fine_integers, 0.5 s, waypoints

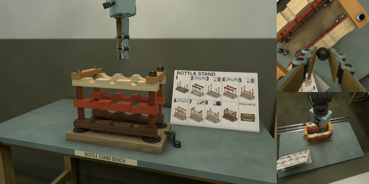R 827 -94 366, 0 -1 -100, 74 67 -1, 31. Base. Camera -90 -447 412, 93 28 -23, 29 -96 0
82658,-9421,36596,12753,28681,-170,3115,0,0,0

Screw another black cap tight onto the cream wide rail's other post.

82570,1496,35049,7594,30503,60,2105,3,15,-1
